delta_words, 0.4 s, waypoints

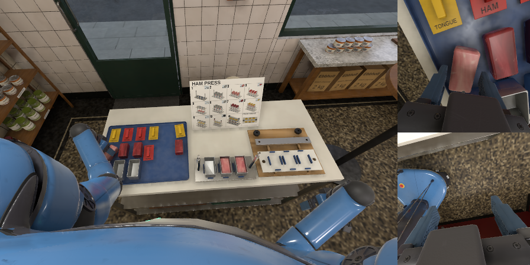R 490 762 127, 0 100 0, 100 0 5, 94. L -498 828 418, 5 99 9, 91 0 -41, 57. Base. Camera 1744, 0 84 55, 100 0 0

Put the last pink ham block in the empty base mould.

R right 0 L right 1 down 8 away 1 tipaway 0
